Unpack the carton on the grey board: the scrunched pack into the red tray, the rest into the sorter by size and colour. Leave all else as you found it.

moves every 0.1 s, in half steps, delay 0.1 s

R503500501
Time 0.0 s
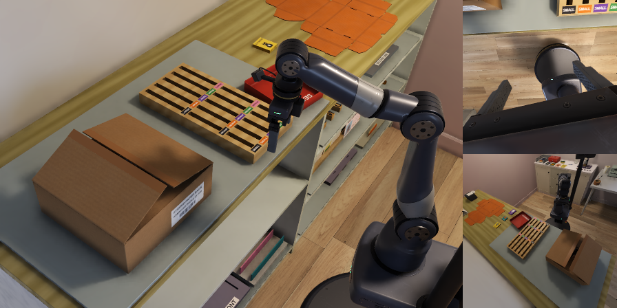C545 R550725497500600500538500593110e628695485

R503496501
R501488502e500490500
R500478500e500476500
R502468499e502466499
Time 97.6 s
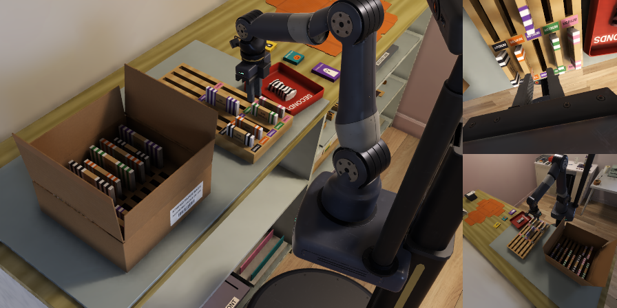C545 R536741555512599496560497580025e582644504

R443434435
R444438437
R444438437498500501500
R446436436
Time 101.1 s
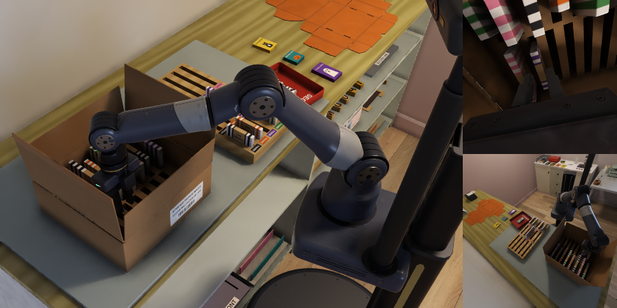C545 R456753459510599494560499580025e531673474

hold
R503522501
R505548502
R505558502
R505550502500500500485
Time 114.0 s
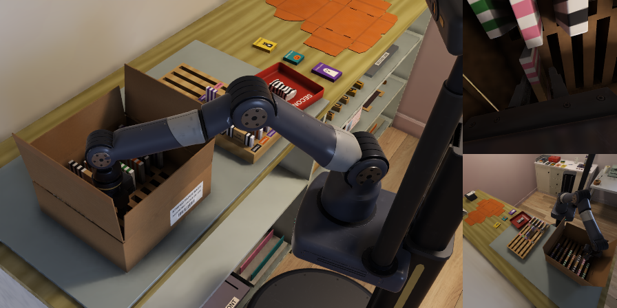C545 R451764452507599488559506580033e527679471

R503498501
R503498501500500500477
hold
hold
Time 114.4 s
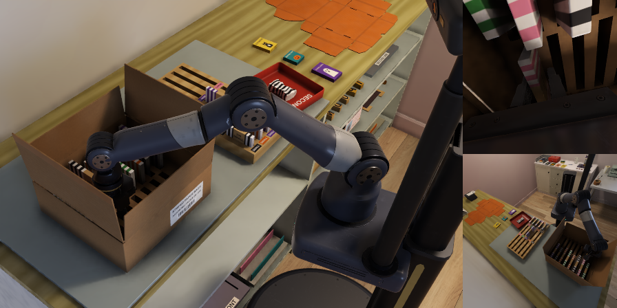C545 R451765452507599488559506580024e526680471

hold
hold
hold
R503498501500500500496
R503498501500500500505
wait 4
R503472503
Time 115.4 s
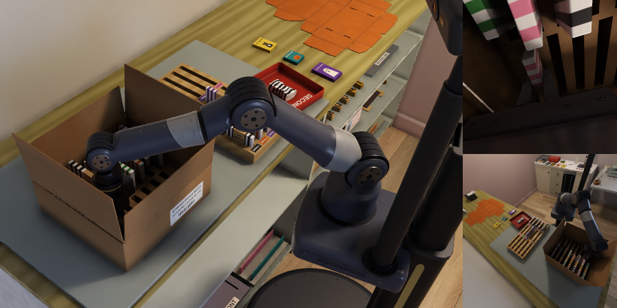C545 R451765452507599488559505580014e526680471

R506444506
R514418516
R523410530
R533410546503500501500
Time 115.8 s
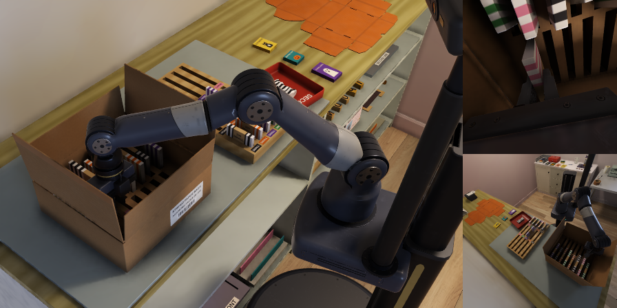C545 R452752454506599488559506580014e529675472

R541418556504500501500
R547418560504500501500
R545422561504500501500
R545420561504500501500
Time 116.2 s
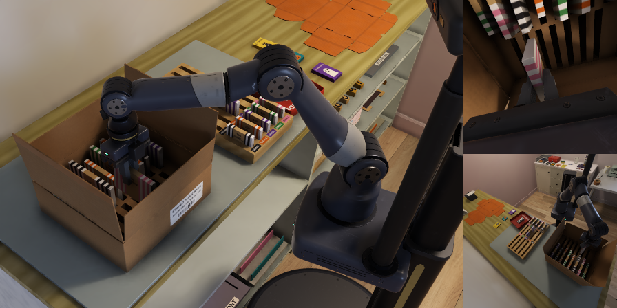C545 R461734466505599491559504580014e540663478

R545418561
R545418561504500501500
R545420561504500501500
R545422561504500501500
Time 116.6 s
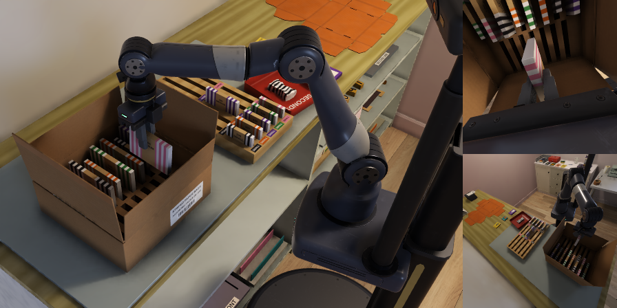C545 R470716479504600494559502580014e551654483

R545420562
R545422561504500501500
R545422562
R545430569503500501500
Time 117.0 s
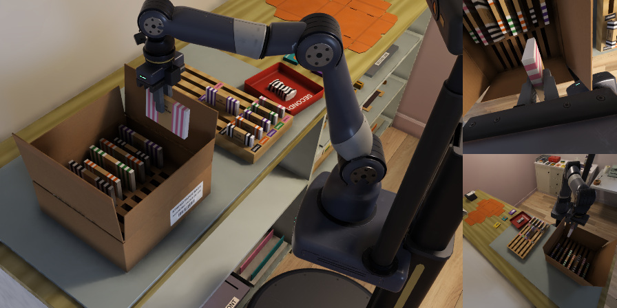C545 R479699493504600497559501581014e560649487

R544440578
R543460587502500499500
R544480595
R542504595
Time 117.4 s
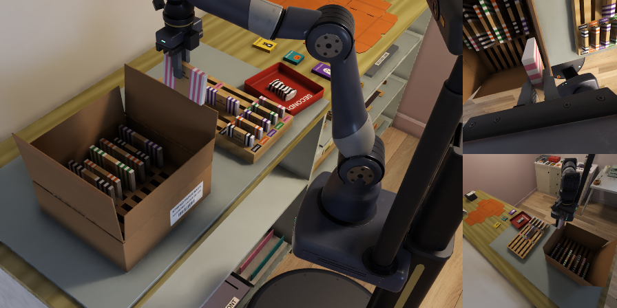C545 R489688510503600497559500581014e566646491

R542522595
R541536594
R539544588
R541550585
